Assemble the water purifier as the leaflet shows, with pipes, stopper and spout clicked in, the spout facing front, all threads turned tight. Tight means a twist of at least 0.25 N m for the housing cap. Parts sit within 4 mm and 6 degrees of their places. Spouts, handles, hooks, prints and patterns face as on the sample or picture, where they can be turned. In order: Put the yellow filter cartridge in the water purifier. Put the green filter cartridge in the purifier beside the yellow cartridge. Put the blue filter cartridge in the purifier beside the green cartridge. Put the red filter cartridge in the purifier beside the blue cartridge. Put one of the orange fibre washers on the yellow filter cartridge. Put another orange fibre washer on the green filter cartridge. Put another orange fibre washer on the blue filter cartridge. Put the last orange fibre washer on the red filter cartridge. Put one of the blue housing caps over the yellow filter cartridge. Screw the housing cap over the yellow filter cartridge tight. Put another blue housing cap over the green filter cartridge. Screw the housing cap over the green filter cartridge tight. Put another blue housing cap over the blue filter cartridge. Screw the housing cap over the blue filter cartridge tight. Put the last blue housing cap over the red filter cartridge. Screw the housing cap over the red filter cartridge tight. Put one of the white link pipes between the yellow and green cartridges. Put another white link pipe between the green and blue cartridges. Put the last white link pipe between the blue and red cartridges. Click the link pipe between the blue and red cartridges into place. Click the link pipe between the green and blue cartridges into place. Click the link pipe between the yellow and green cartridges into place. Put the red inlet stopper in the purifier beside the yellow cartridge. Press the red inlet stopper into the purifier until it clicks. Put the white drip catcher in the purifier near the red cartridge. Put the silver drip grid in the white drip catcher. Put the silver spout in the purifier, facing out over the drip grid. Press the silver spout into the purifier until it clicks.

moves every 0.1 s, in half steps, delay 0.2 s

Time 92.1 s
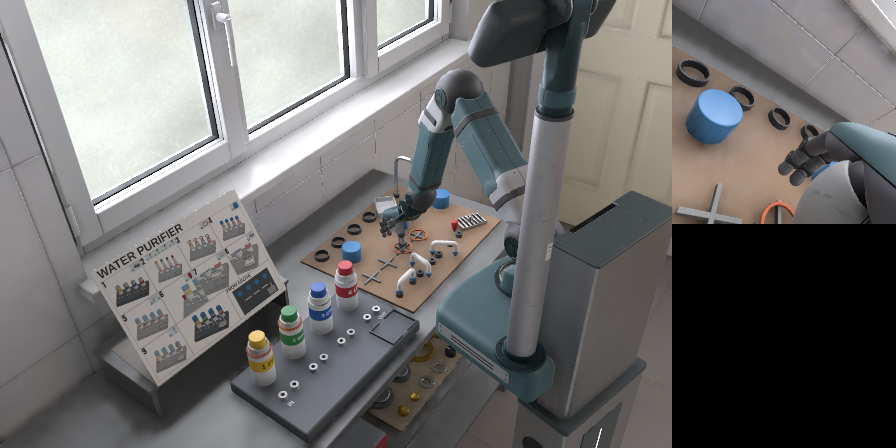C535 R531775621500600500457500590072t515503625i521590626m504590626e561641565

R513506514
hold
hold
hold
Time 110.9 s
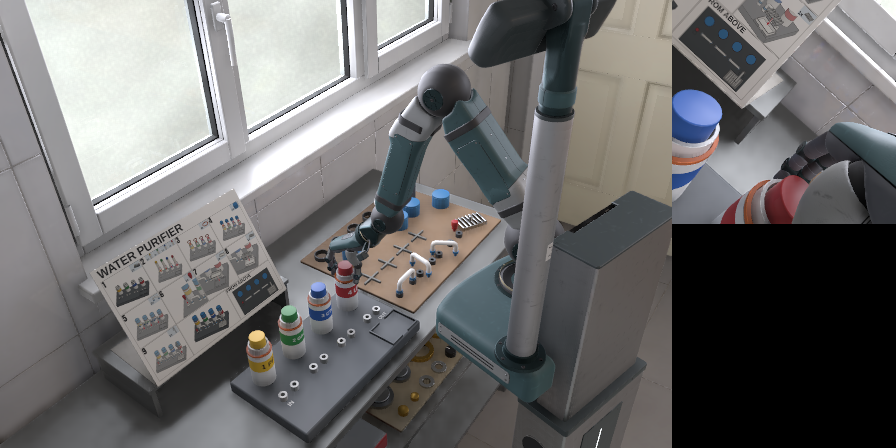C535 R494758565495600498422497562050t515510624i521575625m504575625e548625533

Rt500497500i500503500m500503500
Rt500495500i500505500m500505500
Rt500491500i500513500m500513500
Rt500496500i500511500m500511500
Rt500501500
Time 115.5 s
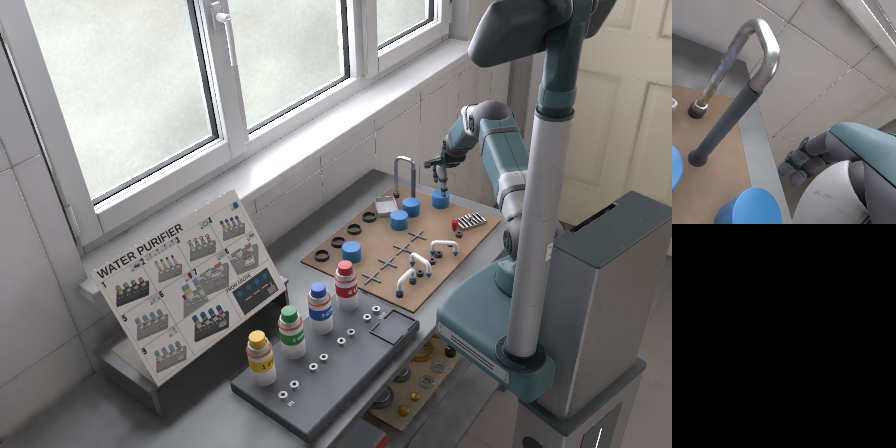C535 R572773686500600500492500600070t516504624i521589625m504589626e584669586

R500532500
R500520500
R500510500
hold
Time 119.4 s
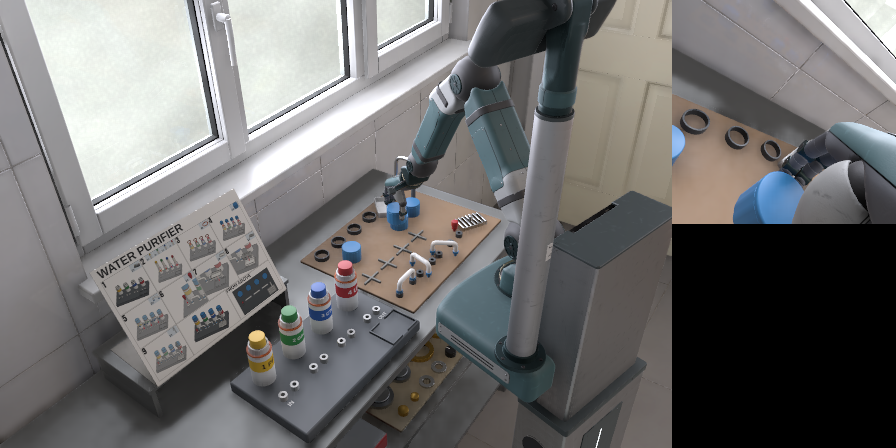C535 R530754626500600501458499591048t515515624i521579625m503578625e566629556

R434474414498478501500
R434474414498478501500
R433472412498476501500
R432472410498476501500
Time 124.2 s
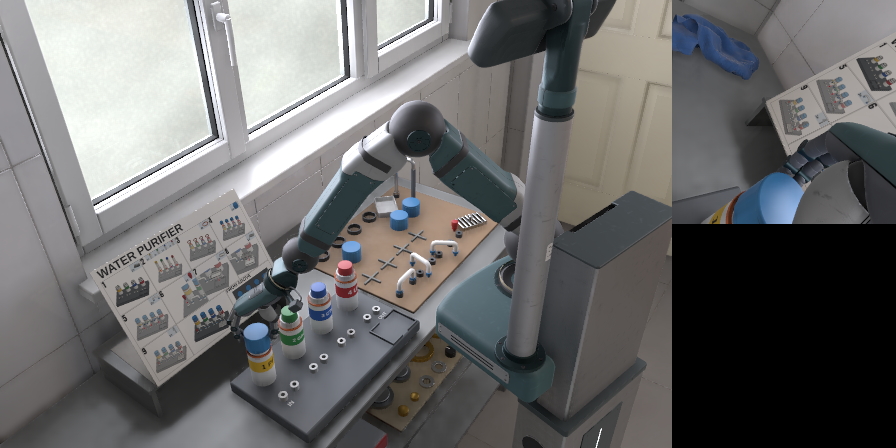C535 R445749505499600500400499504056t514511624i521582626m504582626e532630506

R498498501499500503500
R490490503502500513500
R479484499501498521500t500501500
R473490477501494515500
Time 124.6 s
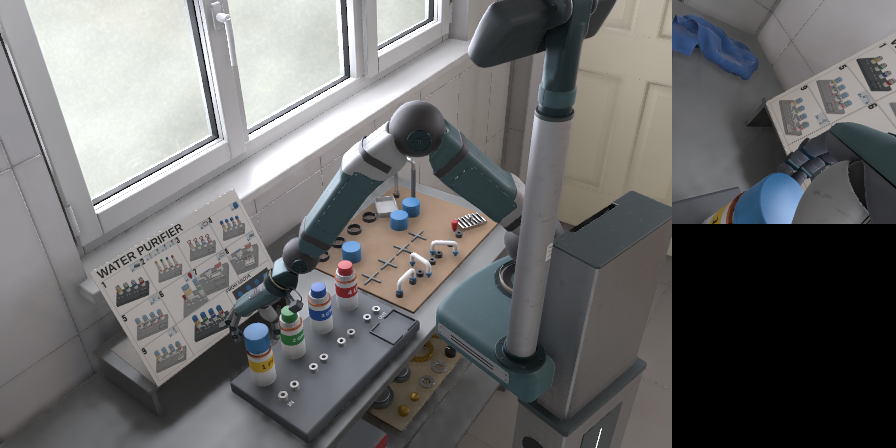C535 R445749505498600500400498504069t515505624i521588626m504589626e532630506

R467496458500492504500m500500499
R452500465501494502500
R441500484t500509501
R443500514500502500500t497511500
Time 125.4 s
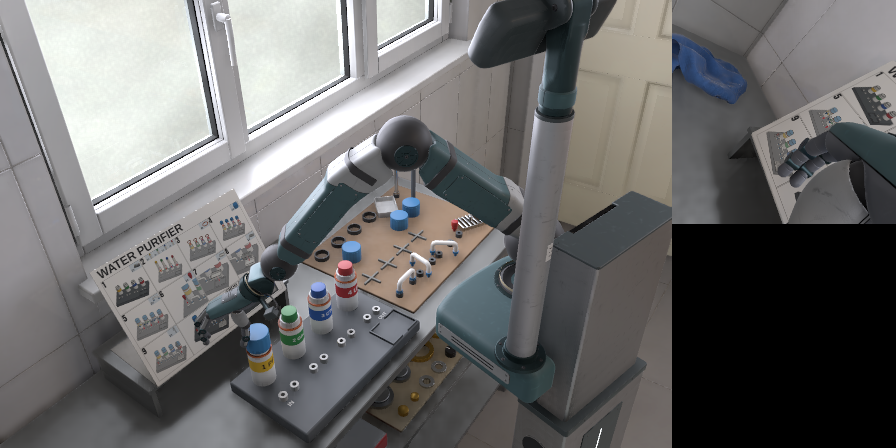C535 R428747503488599500401488502063t521510624i521588626m504589625e526636505

R547502537500506500500t496494500
R556504515t498492500
R557504488500498500500t501491500
R544502463500494500500t503492499
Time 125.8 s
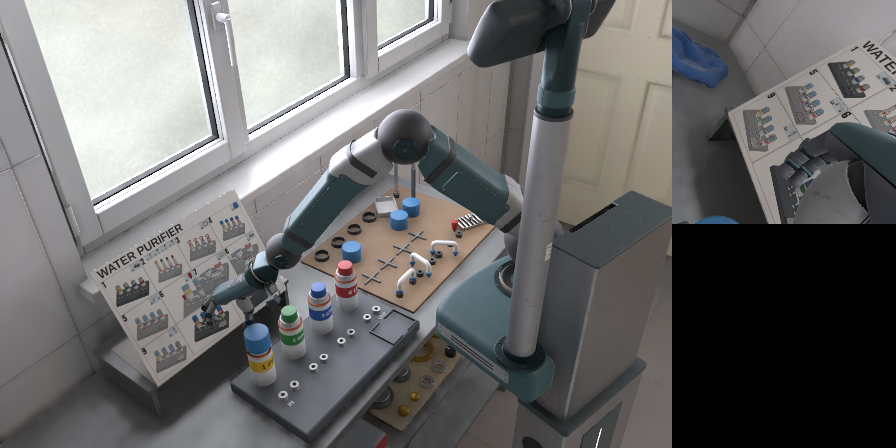C535 R432747514488599501401488509060t511514624i521588626m504589625e528634509

R528502447500490500500t507493500
R500500440500488500500t509497500
R475502443499490498500t510501501
R453502463499494498500t508505501
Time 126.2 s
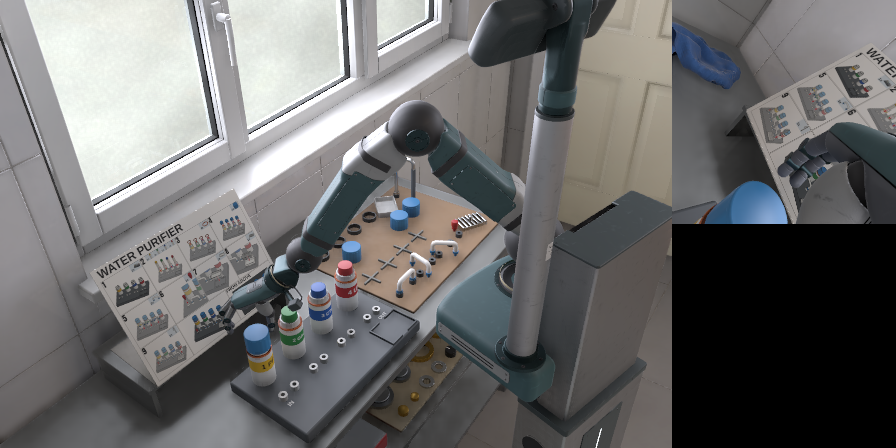C535 R442748507487599501401487504072t508501623i521588626m504589625e532630507

R441502484t504507500
R443500512499502503500t500508500
R455500535499506503500t496508500
R474500552500508500500t493506501
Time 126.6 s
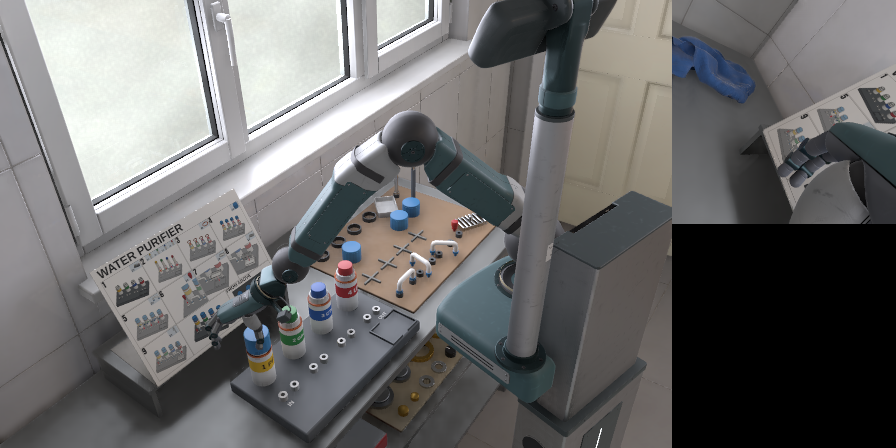C535 R434748499489599500401489499074t521500624i521588626m504589625e528634503

R499502558500510500500t490502500
R525502552500510500500t490497500
R547504537500506500500t492493500
R558504514t495490500
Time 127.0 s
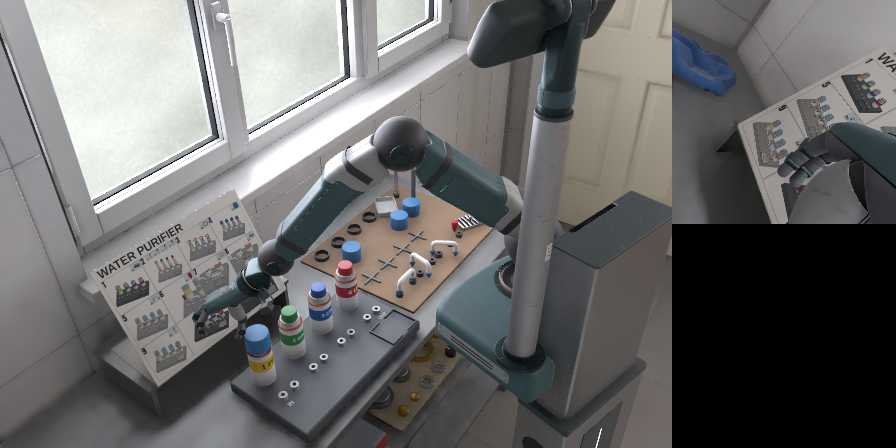C535 R427748509488599500401488506060t520513624i521588626m504589625e525637508

R559504489t499489500
R545502465500494500500t502490500
R528502449502490499500t506493500
R502502439500488500500t508497500
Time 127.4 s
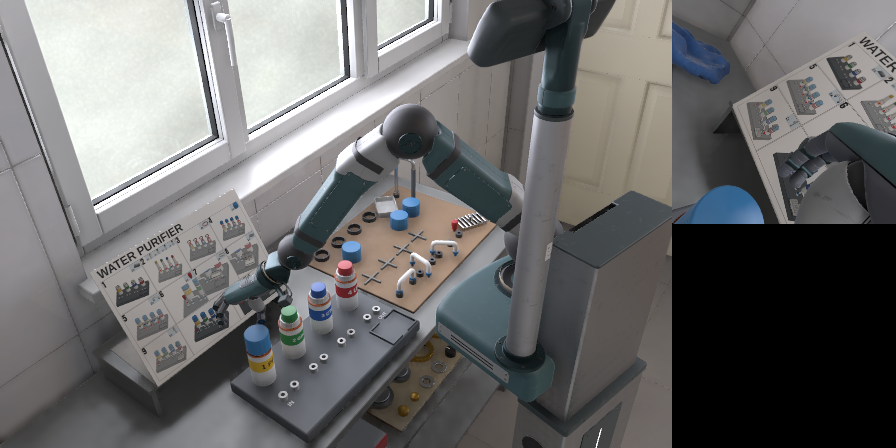C535 R438748513487599501401487508066t508508624i521588626m504589625e530632509

R477502442499490498500t508501501
R455500462499494498500t507505501
R443500483t504508501
R443502510501502502500t501510501
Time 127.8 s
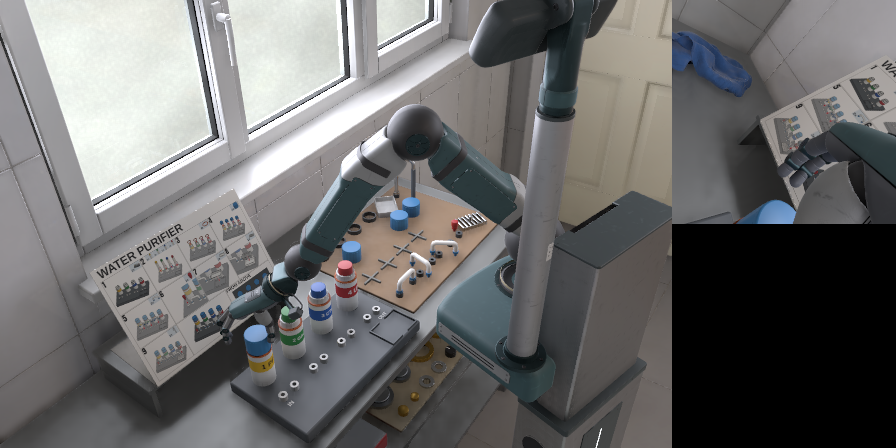C535 R440748501488599500401488500076t514497624i521588626m504589625e530632504

R452502534501506502500t497511500
R474500552500508500500t493507500
R497502559500510500500t490503500
R525502552501510502500t490498500
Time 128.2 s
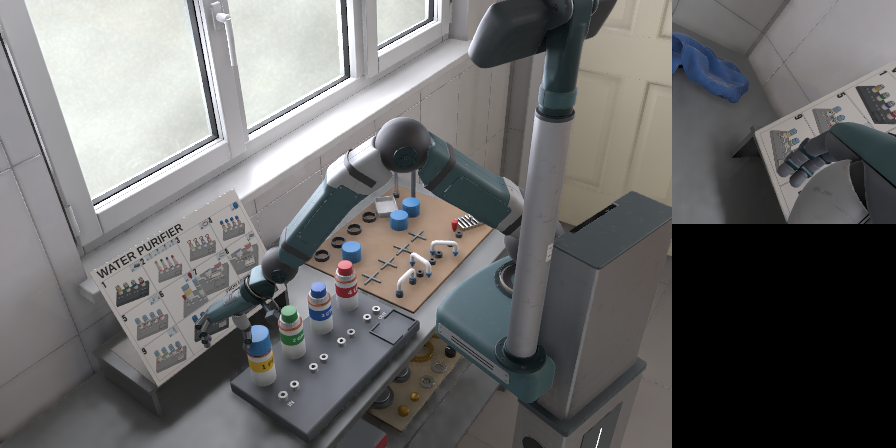C535 R428748502488599500401488501067t524506625i521588626m504589625e525637505

R545502538500506500500t492495499
R556502515t496491499
R558504492t499490500
R546504467500494500500t503491500
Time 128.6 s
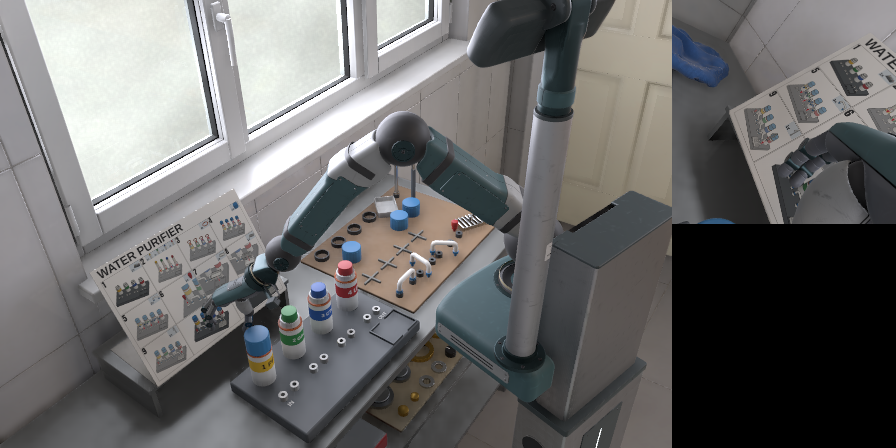C535 R431748514488599501401488508060t512514624i521588626m504589625e527635509

R528502449500490500500t506493500
R504500438500490500500t509496501
R478500442500490500500t510500501
R454500460500492500500t510504501
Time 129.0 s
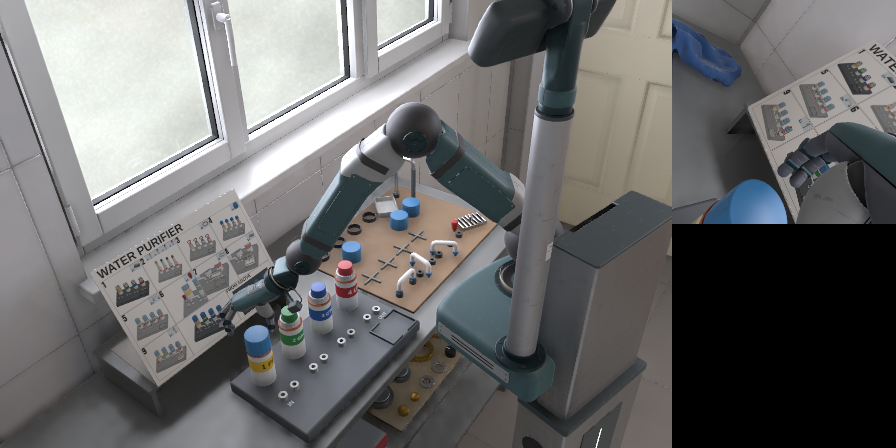C535 R441749508488599501401488504072t507502623i521588626m504589625e531631507

R442500481t506508501
R443500510498502501500t501509501
R451500532498506501500t497509501
R472500551500510500500t494507500
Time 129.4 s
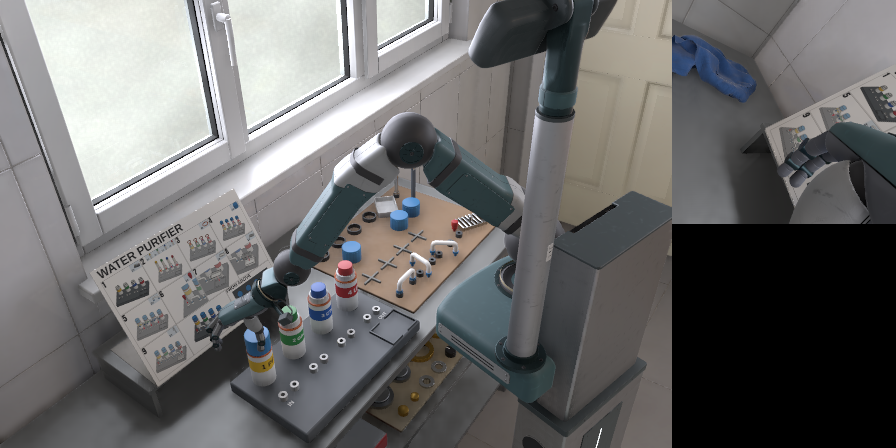C535 R434749499488599500401488499075t521498624i521588626m504589625e527635503

R496500562500510500500t491504500
R525502557500508500500t489498499
R545504538502504499500t488493499
R554508501510490493500t491489499
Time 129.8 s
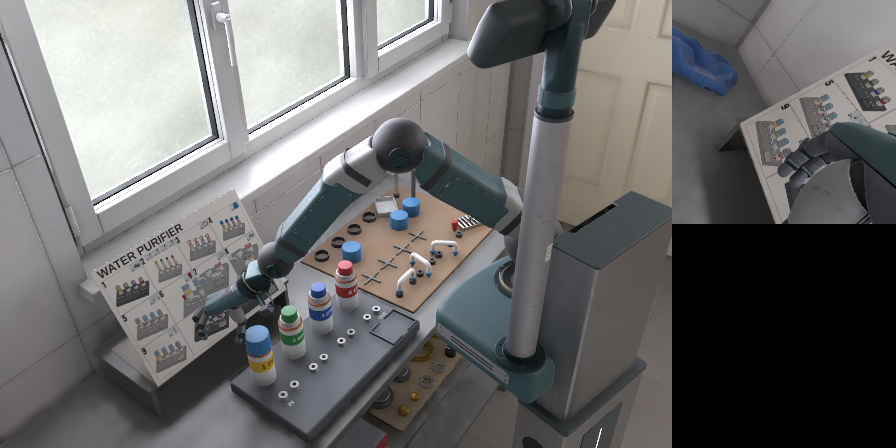C535 R427749509488599500401488506059t523514625i521588626m504589625e525638507

R556510469516474488500t496487500
R558510454520468486500t502488500
R555510453518468487500t509489501
R533504473511480490500t510495501
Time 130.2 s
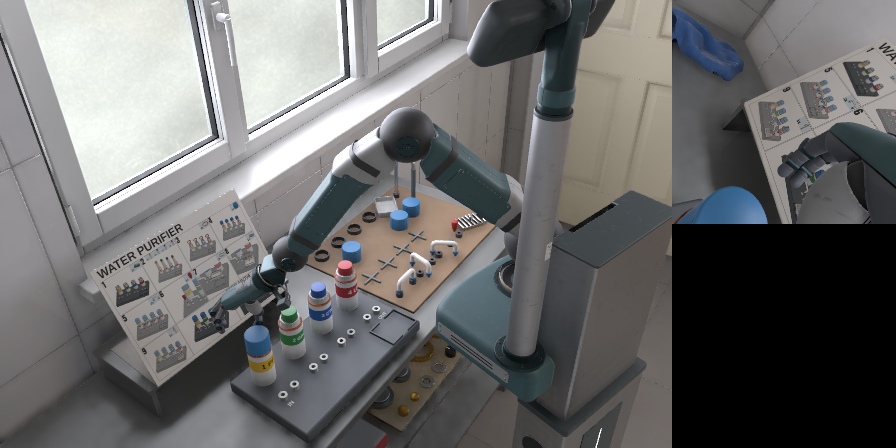C535 R437750511492599507400492498062t504511623i521588626m504589625e529634508

R510502493t505501501
R501500502t503504500
hold
Rt501503500
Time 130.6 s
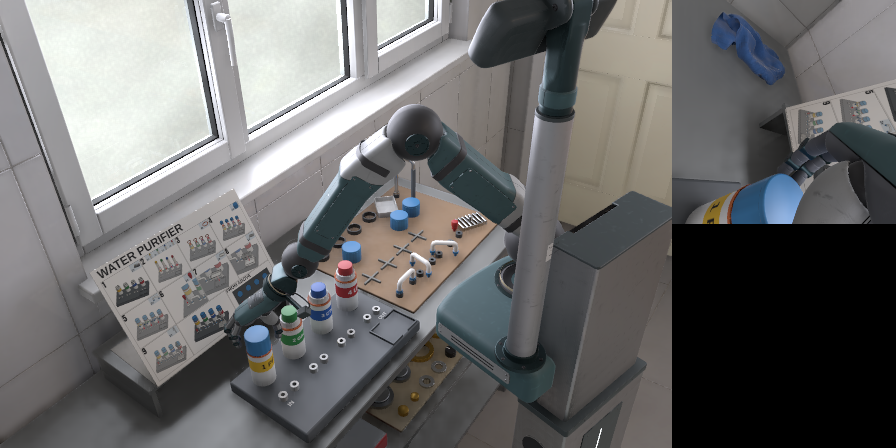C535 R445751505497599515402500483073t514501624i521588626m504589625e531631505

hold
Rt500506500i500497499m500495500
hold
Rt500505500i500495500m500495500
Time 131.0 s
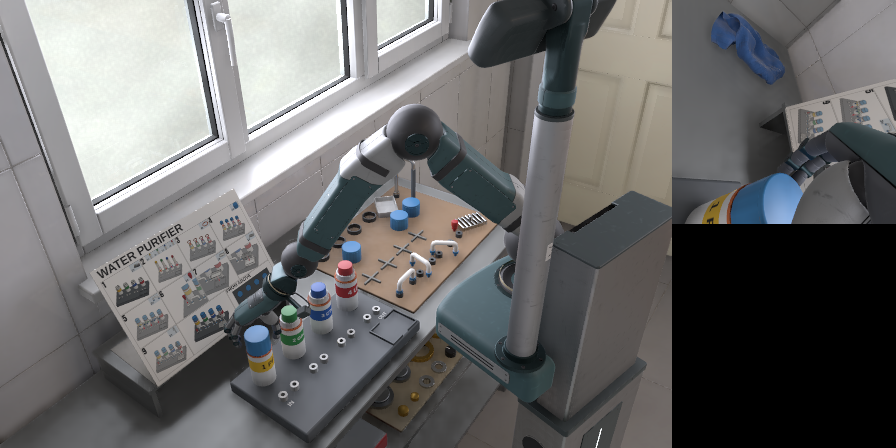C535 R445751505497599514401500483068t515506624i521588626m504588625e531631505

R500500500t500505500i500494500m500495500
Rt500505500m500495500
Rt500504500i500495500m500495500
Rt500499500i500495500m500495500
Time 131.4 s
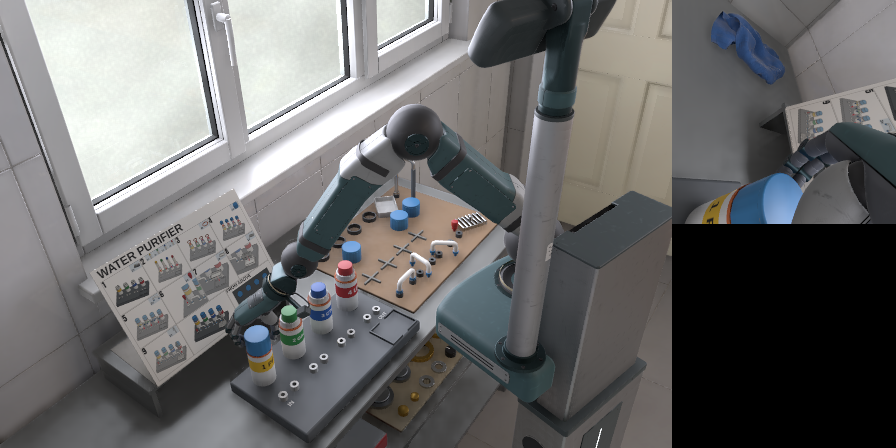C535 R445751505497599514401500483054t515512624i521581625m504581625e531631505

Ri500500501m500499500
Rt501514499i500493500m500497500
Rt502529495i499484497m501493498
Rt503538490i499477494m501489497
Rm501488497
R500500500498502501500t503538489i499475494m500486497
R498500501494508501500
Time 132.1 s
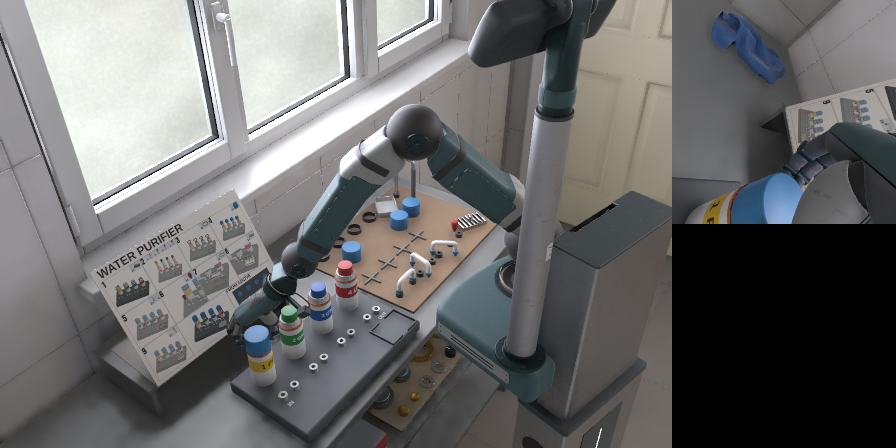C535 R445751505497599514401500483048t515515624i521578625m504578625e531631505

R499498503488516499500
R497498504484524499500
R498500505479528499500
R499498507480530501500t509538489i499477494
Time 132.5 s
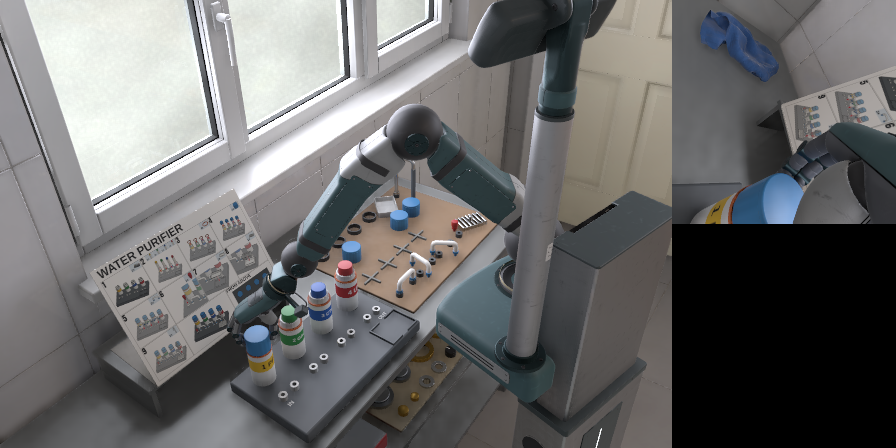C535 R445751505499600509400500491048t512515624i521577625m504577625e531631505

R499498507480530501500
R500500509479530503500
R502500508482526504500t514538489
R502498508486522502500
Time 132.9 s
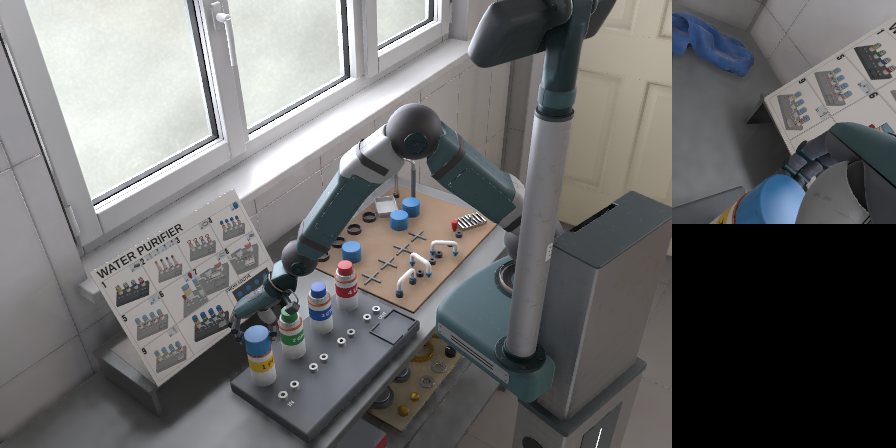C535 R445751505499600494401500512047t508515624i522576625m504578625e531631506

R500500509489516501500t518538489m500485496
hold
Rt520539489
hold
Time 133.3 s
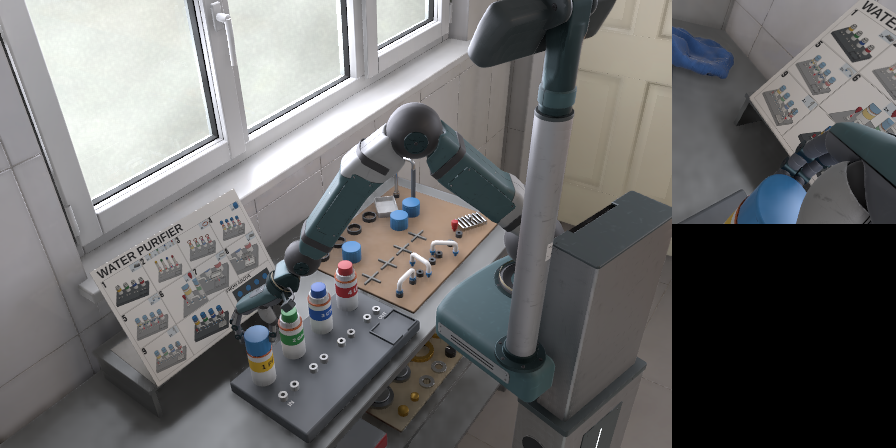C535 R445751505496599485403500524047t506515624i522576625m505578625e531631507

Rt521539488
Rt512520497i499488498m499492499
Rt499500500i500499500m500499500
Rt493498499i500503500m500502500
Rt495497499i500505500m500504500
R503500505t499490499i500511500m500510500
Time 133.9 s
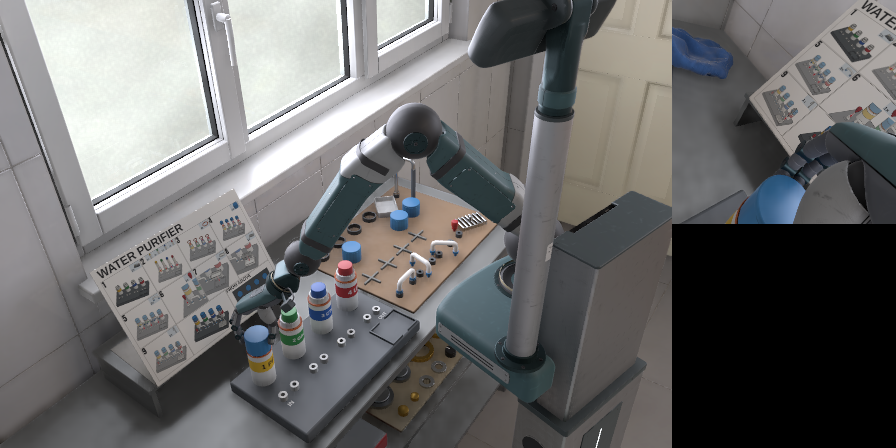C535 R445751505496599485403500525049t511514624i522576626m504579625e531631507

Rt504488500i499512500m500512500
Rt506493501i499507500m500506500
Rt506499501m500501500
R501496502
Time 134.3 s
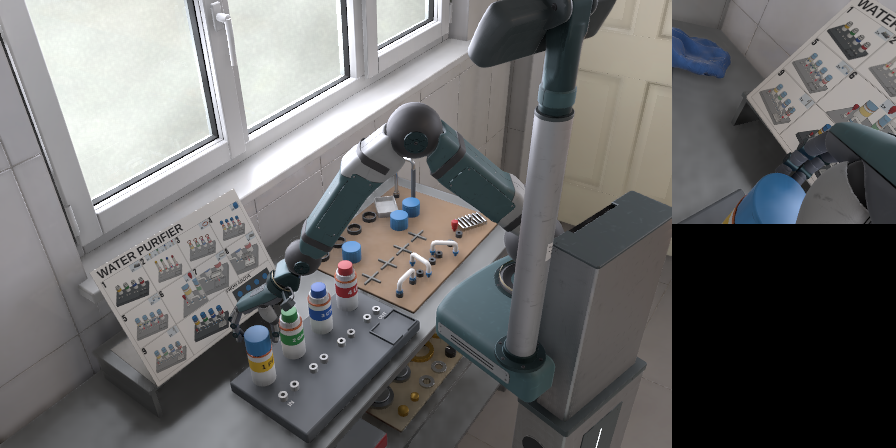C535 R445751506496599485403500526068t509504624i522587626m504588625e531631507

R500488500t502502500
R504478505
R512472516500502500500t501501500
R523472533503504501500
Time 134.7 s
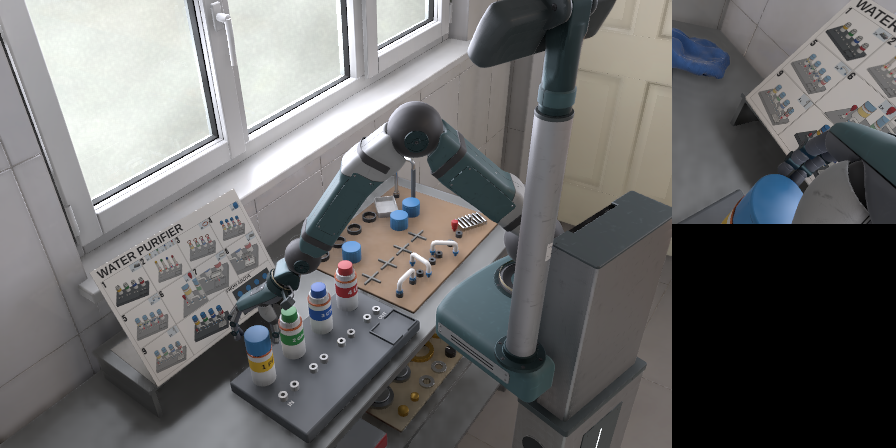C535 R445750506496599485403500526071t514503624i521589626m504590625e532630507

R534476552504506500500
R546484569504508498500
R555492582505512497500
R559498589506512499500
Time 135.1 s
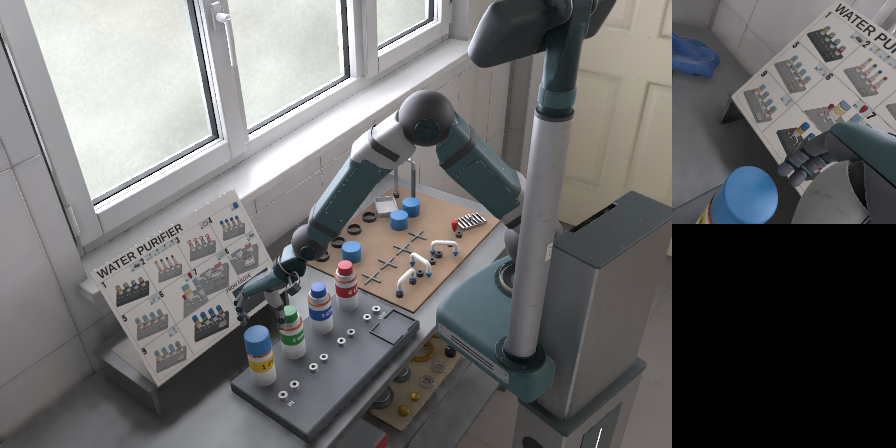C535 R449744513495599486404499529070t515504624i521589626m504590625e537626509

R560500591506514499500
R560500593505514497500
R560500593505514497500
R562500592505516497500
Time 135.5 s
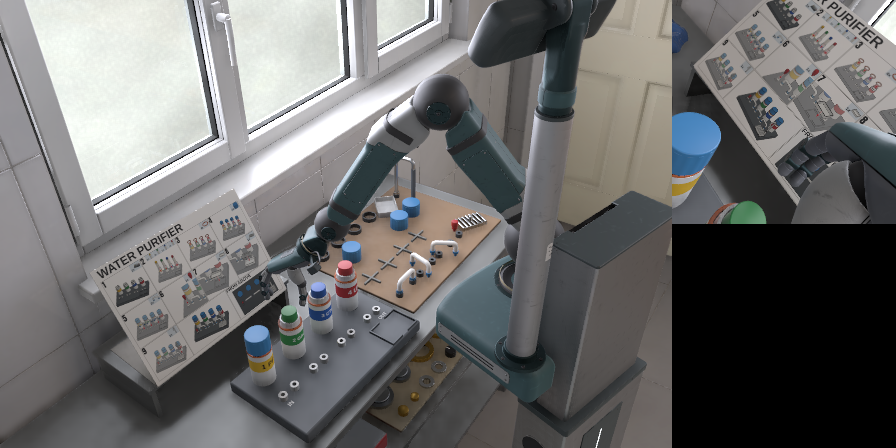C535 R462743531495599491407498538070t515504624i521589626m504590625e544622516

R560500593505516497500
R560498593507516497500
R561500595507516497500
R561502595507516497500
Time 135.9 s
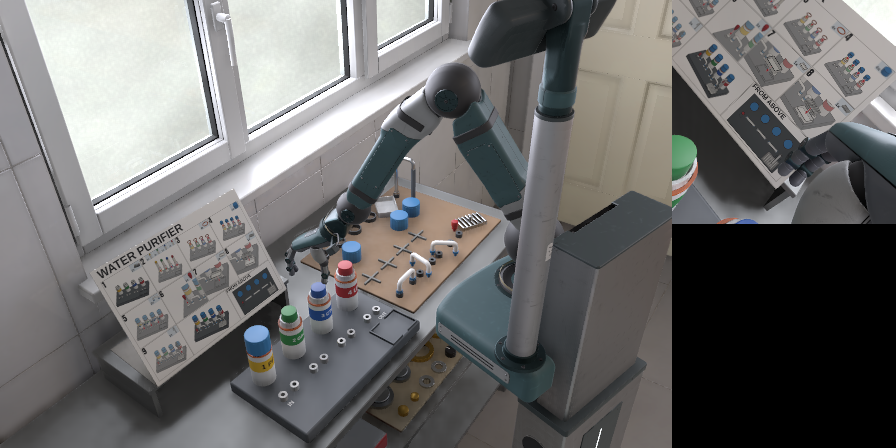C535 R474743551495600495412498548070t515504624i521589626m504590625e550619522

R563506594505518497500
R562510592505518496500
R560514593505516496500
R560520591506516495500
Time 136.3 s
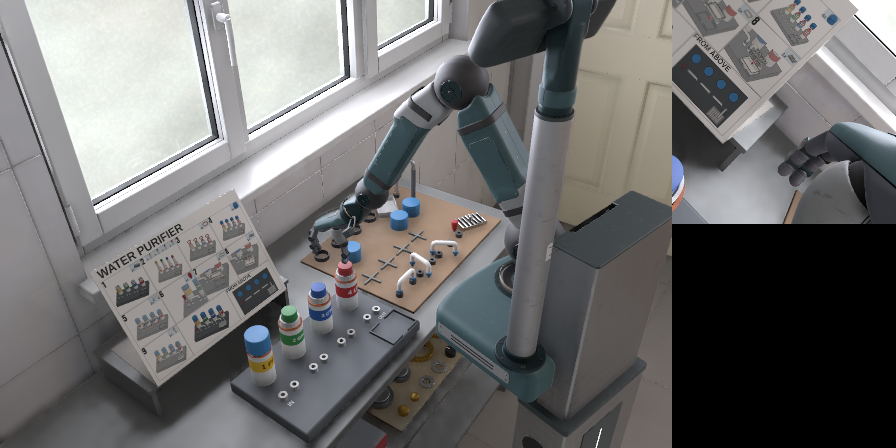C535 R487744570497600500419498559070t515504624i521589626m504590625e555619528

R560524591505516496500
R560524591505516496500
R561526590505514496500
R561526590506514495500
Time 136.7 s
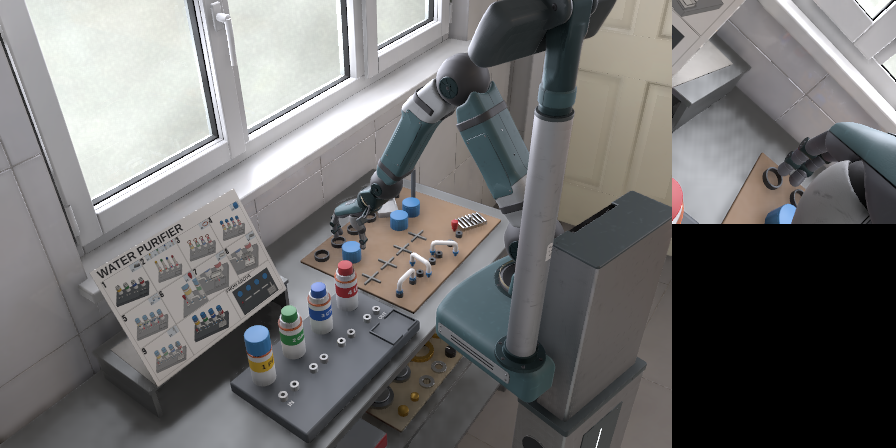C535 R500748590500600503427498569070t515504624i521589626m504590625e557622537

R560526591505514496500
R558526592505512496500
R554526594505512496500
R551526593505510496500
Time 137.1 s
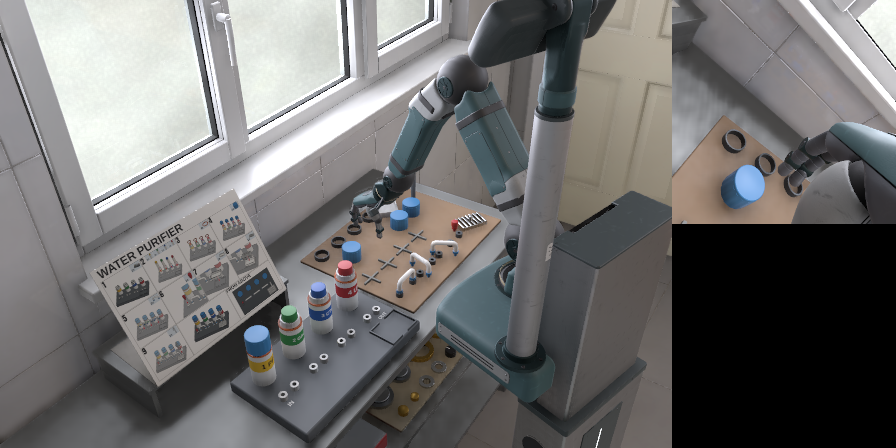C535 R512754609504600506435498576070t515504624i521589626m504590625e559627548

R551524593505510496500
R550524594505510496500
R550526594504508494500
R549526592504506494500
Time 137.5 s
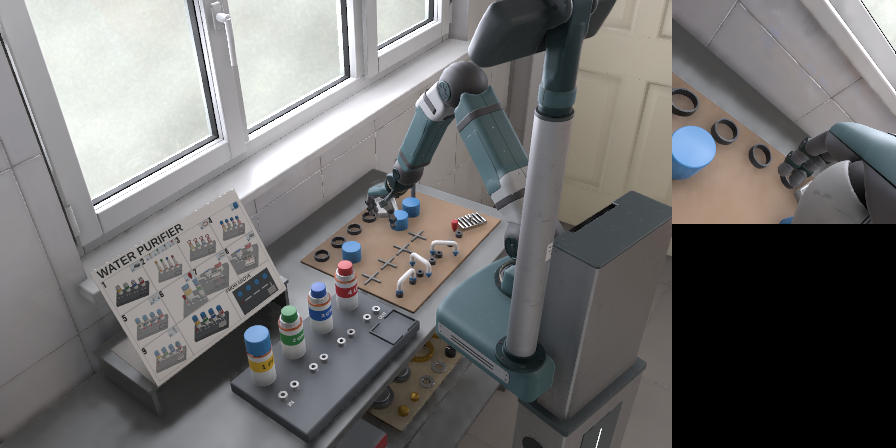C535 R523759630508599508442498581070t515504624i521589626m504590625e562635560

R549526592504506494500
R550524594504506494500
R548524595505506496500
R544524587503504496500
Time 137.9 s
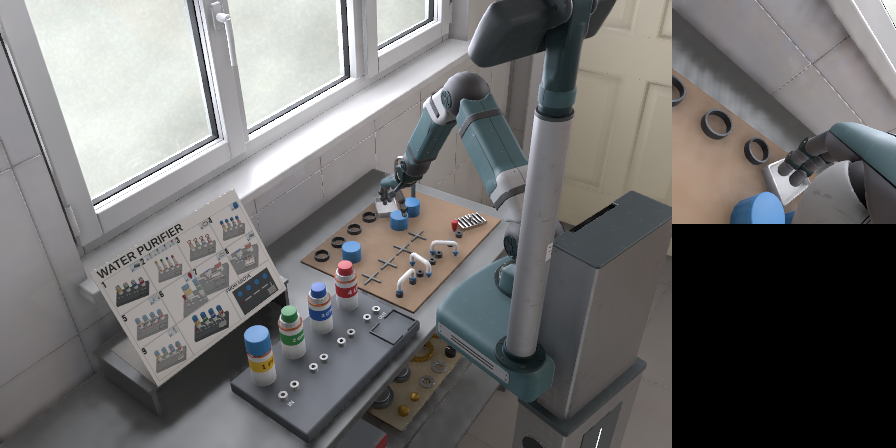C535 R534765650513599509446499584070t515504624i521589626m504590625e565645570

R541522576502504495500
R530516559503502496500
R519510540
R511504523502500499500
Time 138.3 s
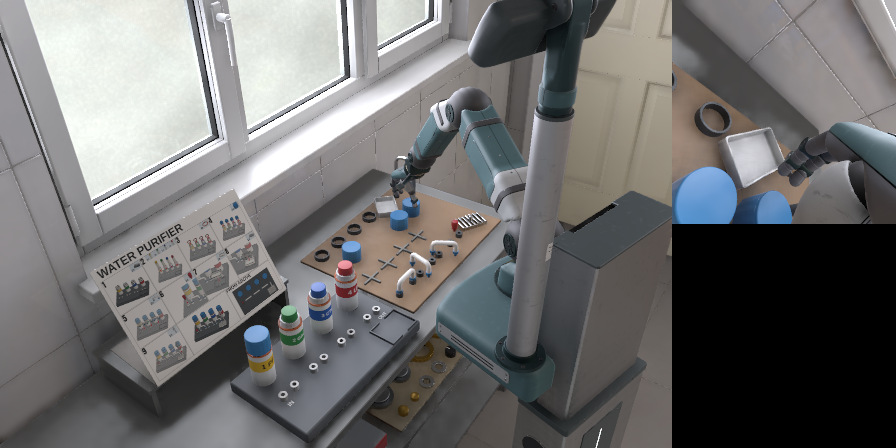C535 R544770670518598510450501586070t515504624i521589626m504590625e569658579

R506502508
R503500501
hold
hold
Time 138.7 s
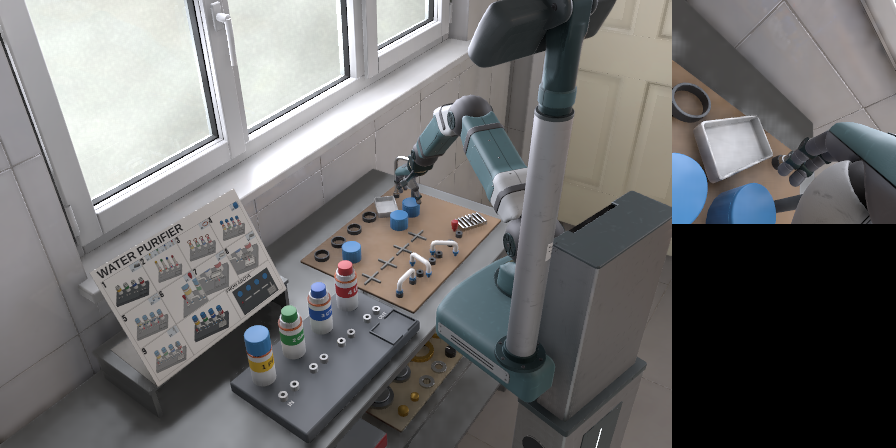C535 R547772675519598510450500587070t515504624i521589626m504590625e571663581

R500510500
R500524500
R498536501
R498540501
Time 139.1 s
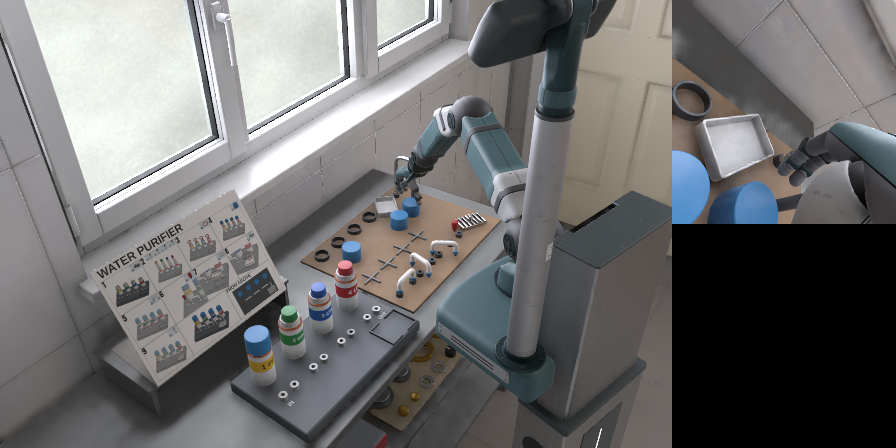C535 R547773675519598511450500587070t515504624i521589626m504590625e571663582

R500532500
R500520500
R500510500
hold
